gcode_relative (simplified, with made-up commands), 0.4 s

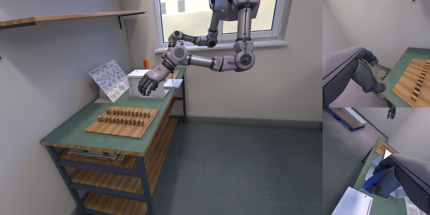R 398 -271 1018, 2 -1 -100, 35 94 -1, 35, tips 15 20 124, 22 69 125, 5 70 125, -13 67 122, -32 64 110. L 541 432 1095, 42 -13 -90, -71 -66 -24, 65, tips 15 -6 124, 24 -87 125, 5 -87 125, -14 -86 122, -36 -87 109. Base. Camera 426 1240 1417, 7 -88 -47, -99 -2 -11

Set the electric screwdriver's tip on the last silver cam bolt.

T1 G91 G1 X1.5 Y-1.3 Z0.0 A0.0 B0.0 C0.0 S20.1
T1 M100 (index) 0.0 0.5 0.9
T1 M100 (ring) -1.0 0.6 -0.1
T2 G91 G1 X0.0 Y0.0 Z0.0 A0.0 B0.0 C0.0 S65.2
